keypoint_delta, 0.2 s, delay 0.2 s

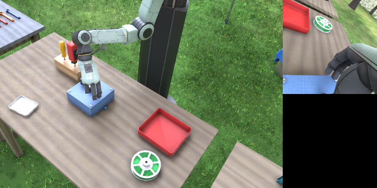R -162 909 831, 0 100 0, 33 0 -95, 44, tips 21 27 148, 31 90 150, 8 90 150, -14 48 80. Camera 1021, 6 74 67, 100 -7 0

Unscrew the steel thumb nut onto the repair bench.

R472501520504500509495500493t500492501i500501500m500500500r500500500
